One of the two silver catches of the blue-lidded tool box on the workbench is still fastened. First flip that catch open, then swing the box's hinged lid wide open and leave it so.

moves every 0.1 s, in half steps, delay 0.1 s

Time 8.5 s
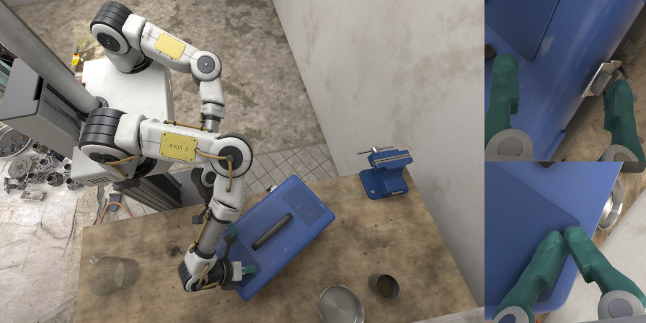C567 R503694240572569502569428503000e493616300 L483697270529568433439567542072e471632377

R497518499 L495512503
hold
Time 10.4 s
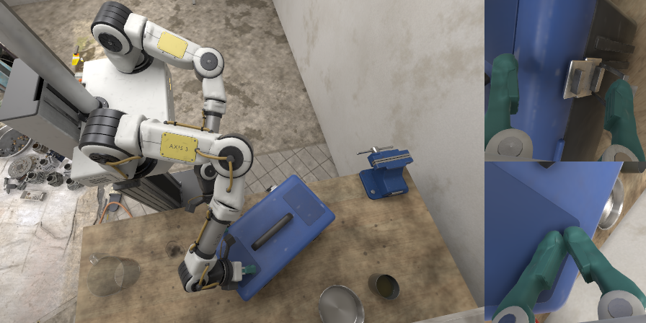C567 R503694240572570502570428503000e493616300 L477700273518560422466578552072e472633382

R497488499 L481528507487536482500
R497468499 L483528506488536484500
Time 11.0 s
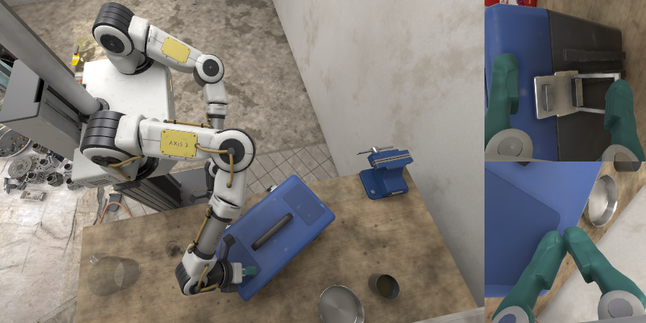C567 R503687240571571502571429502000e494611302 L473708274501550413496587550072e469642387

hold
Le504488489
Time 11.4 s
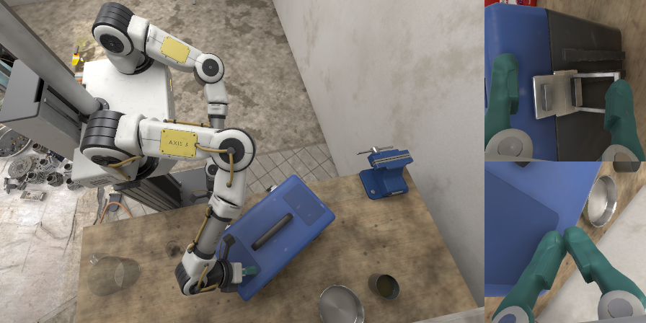C567 R503687240571571502571429502000e494611302 L473708274500550413495587550072e469641386

hold
Le508470479
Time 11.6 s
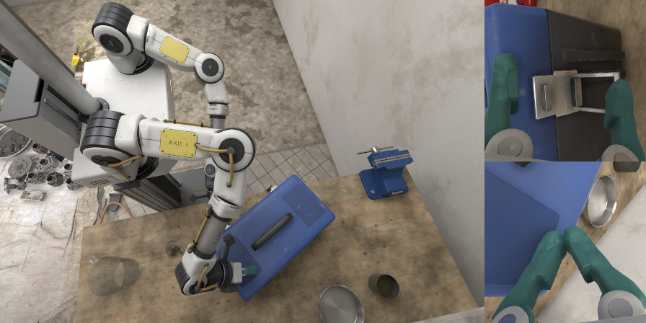C567 R503687240571571502570429502000e494611302 L473708274501550413496587549072e470639385

Le507460468
Le507444453
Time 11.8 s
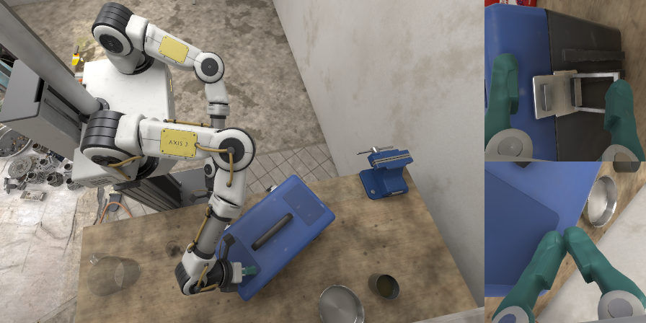C567 R503687240571571502570429502000e494611302 L473708274501550413496587549072e471637383

R499498507499502498526 L496502500497504499500e500458458
R502492523498508492500 L497510499493514494500e494494474
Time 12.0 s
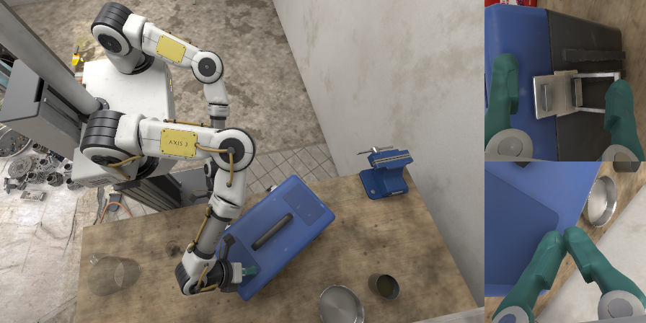C567 R503687240571570502570429502000e494611302 L473708274500549413496587549072e472632379

R503486545496512486500 L499520498489522494500e487516477
R502482561494516483500 L502524499485524496500e480518467
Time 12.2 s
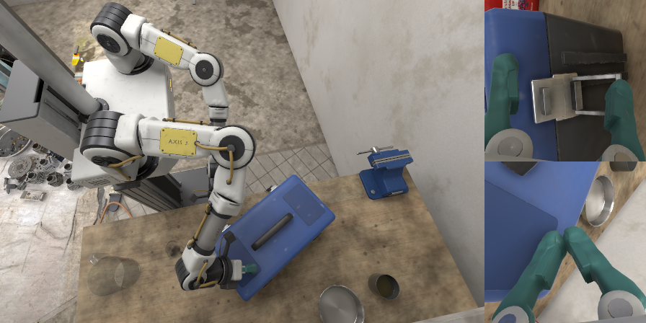C567 R504686242573568499568427500000e494610303 L473709273497547412500588547072e471630376

R501482568493518481500 L501516513488518499500e488510479
R499484569493518479500 L504502542496498502500
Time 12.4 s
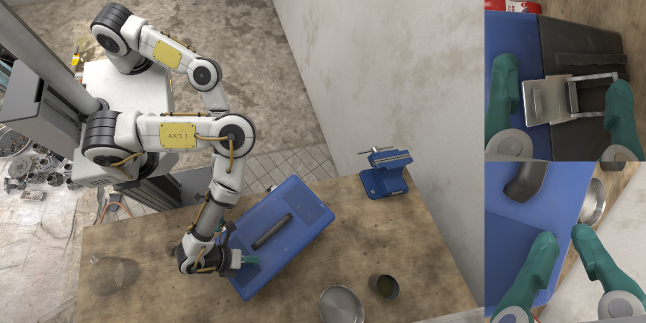C567 R504684248577564493564423499023e494607308 L474712273490542410505591542072e470632373

R495488571493518479500 L511490576502478504500
R494492573493518479500 L519480603506468504500
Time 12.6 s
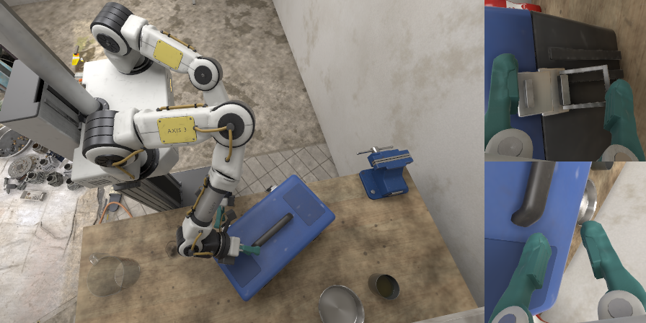C567 R504683255580558487558419497026e493604314 L475712278492542410503591542072e470632375

R492494574493518479500 L523474617506466504500
R490498573493518479500 L525472621506466504500
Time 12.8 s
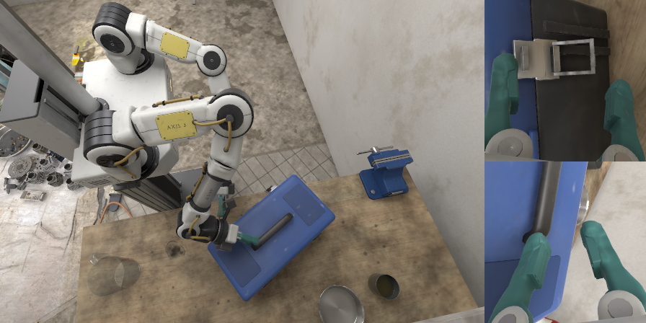C567 R504683262583552480553415495026e493601318 L477710288501544410497590544072e473634389

R486502570493518481500 L528476622507466506500
R484506565493518481500 L534480621509464505500
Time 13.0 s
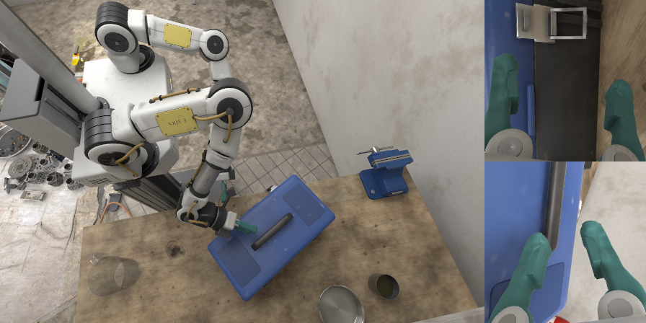C567 R503682269585546474546412495026e492600322 L480707300511545412491589545072e474632402

R486508564493518479500 L539482621509464505500
R484512565493518479500 L539482623508464503500
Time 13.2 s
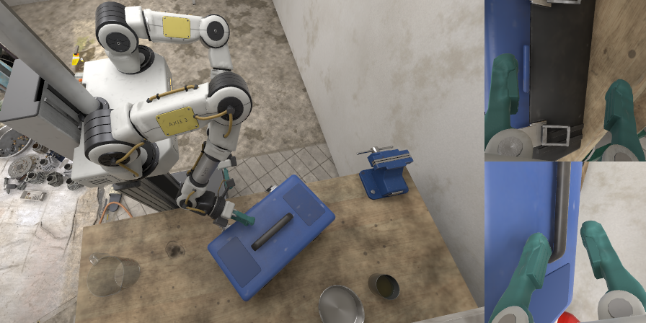C567 R502683275586540468540409494026e491599325 L483705312520548415484587546072e475625408

R483516568493518479500 L539480623508464503500
R482522566493518481500 L542480624508462503500e484440560
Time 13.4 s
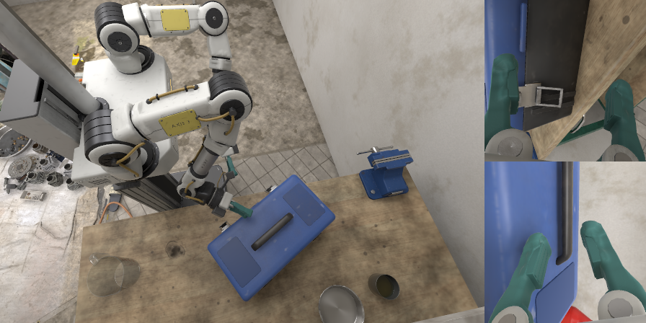C567 R500685282586533462534406494026e491601327 L487704324530551419477586546072e474620415

R481528559493518481500 L541480622508464503500
R482538550493518479500 L543482621509464505500
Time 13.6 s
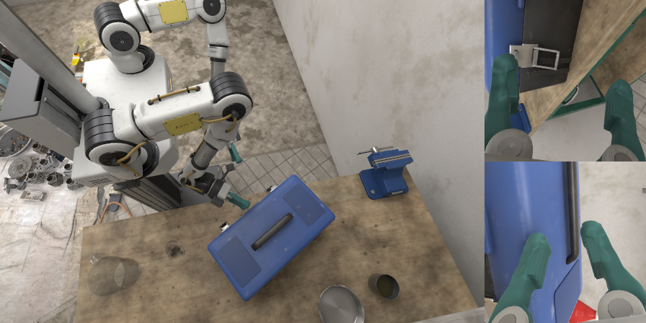C567 R499687288585527456527404494026e491605329 L491702335539553425471585545072e472614421

R484548541493518479500e488572536 L543482621509462505500
R488556526493518481500e480580538 L543482621508462503500
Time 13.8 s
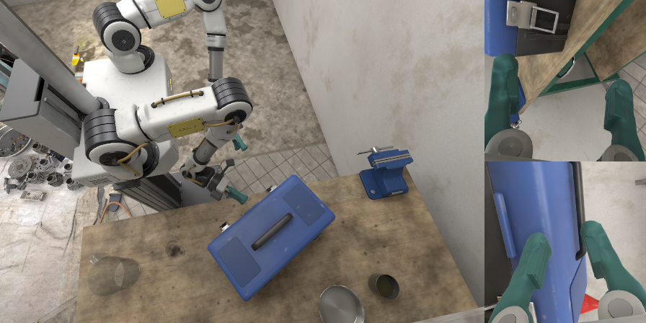C567 R497691293584520450520402495026e490610331 L495700347546556431464583543072e470609427

R492560510493518481500e476578538 L544480623508464503500
R497558493495520480500e477574522 L544480623508464503500
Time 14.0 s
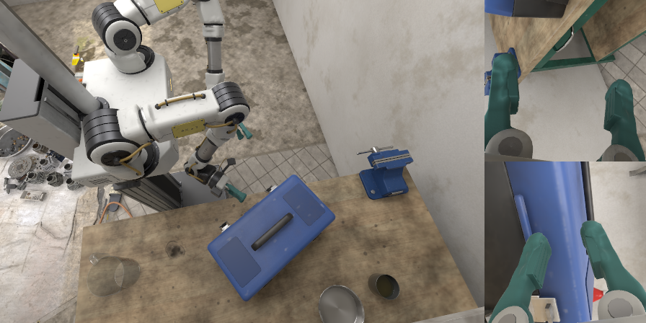C567 R496697295582513444513401497026e489618335 L499698359554558439458581540072e467604432

R502548481496518482500 L543480621506464504500
R505536478495514485500 L543480621508462503500
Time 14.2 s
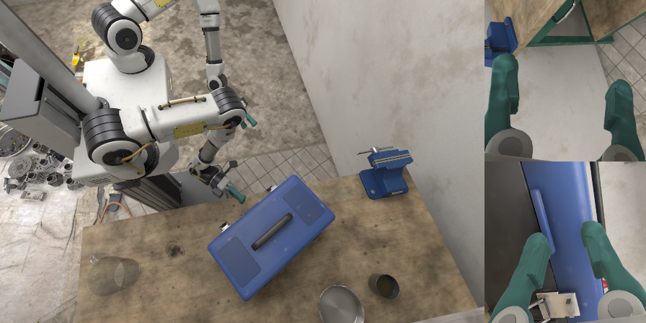C567 R496702294579506439506400498026e486626337 L504696371560560447453580537072e463599437

R502524481495510489500 L541482613508464503500
R501512488 L533486590508470503500
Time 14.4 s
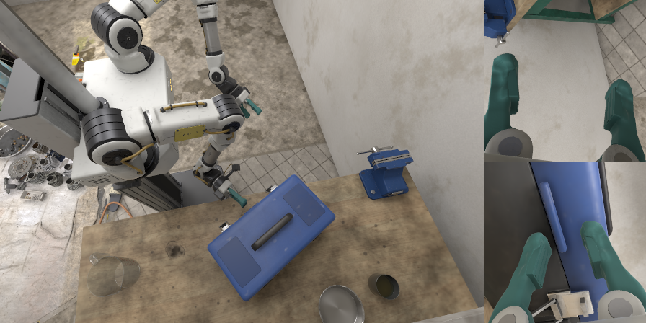C567 R497706292576501435501400500026e485631337 L508695383565562456447578533072e459595440

L522490562505478502500
L510494531503488501500
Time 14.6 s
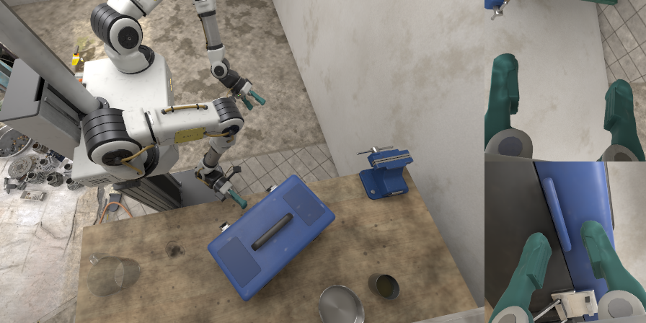C567 R497707291575499434500400501026e485634336 L511694391568564464443577529072e457592442

R497498499
L500498500
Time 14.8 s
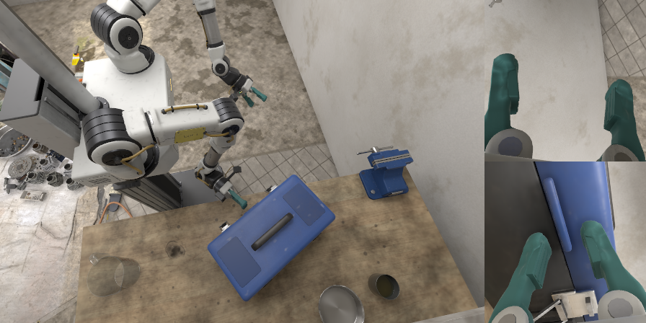C567 R497707291575500434500400500026e485634336 L512693394569564466442577528072e456591442

hold
hold
hold
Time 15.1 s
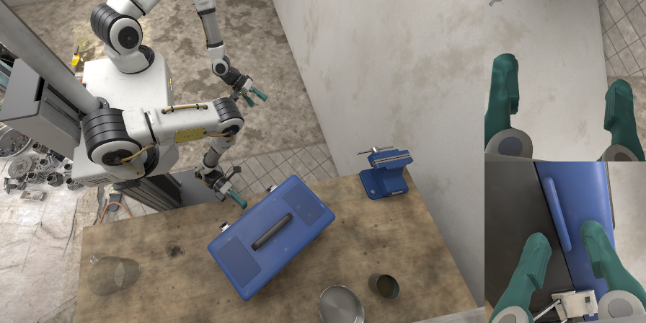C567 R497707291575500434500400500026e485633336 L512693394569564466442577528072e456591442

hold
R499500498
L497496497
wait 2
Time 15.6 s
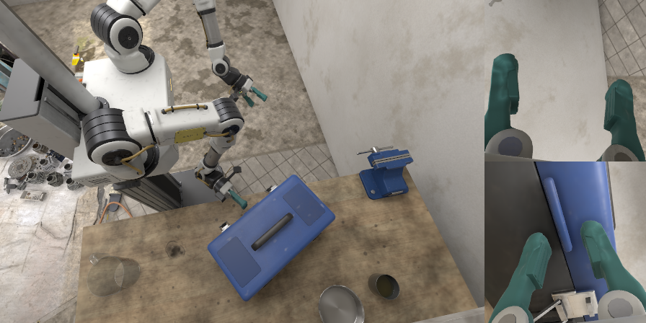C567 R497707291575500434500400500026e485633336 L512693394569564466442577528072e456591442

hold
R509500487
R518500476502502499500
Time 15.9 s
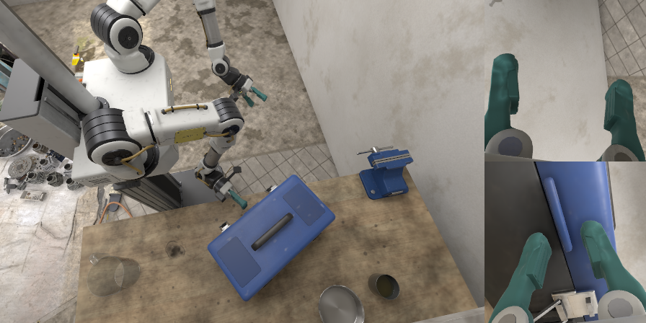C567 R497707291575500434500400500026e485633336 L512693393569564466442577528072e456590442

R519500474
R511494482
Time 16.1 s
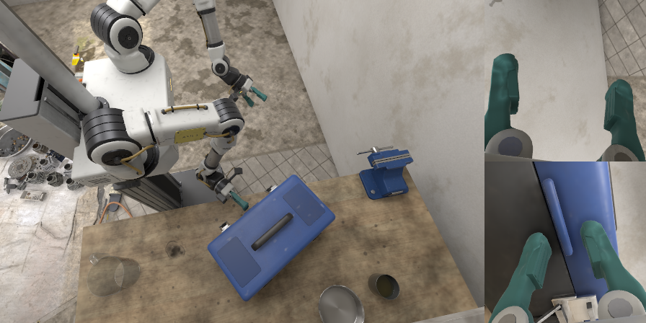C567 R499707289575500434500400500026e485633335 L512693394569564466442577528072e456590442

R504478489
R502460495
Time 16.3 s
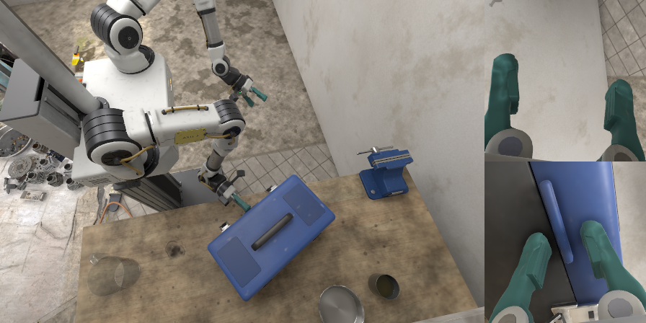C567 R501707287575500434500400500026e486633334 L512693393569564466442577528072e456590442

R504438494498498501500
R507422490498498501494
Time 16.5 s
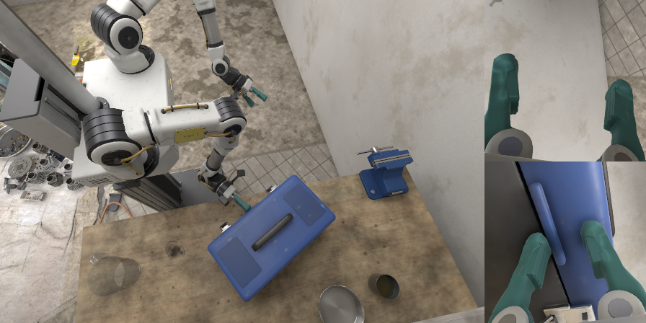C567 R501704287575501434500400499026e487630334 L512693393569564466442577528072e456590442

R512412483499496498500
R518406476499496498500
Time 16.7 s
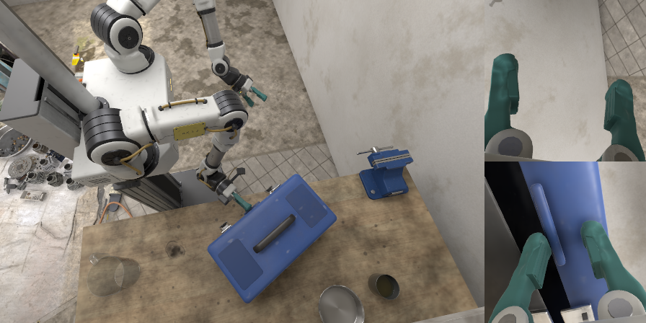C567 R501697286575501434501400500026e488623335 L512693394569564466442577528072e456590442

R526404466499494498500
R533408458499494498500
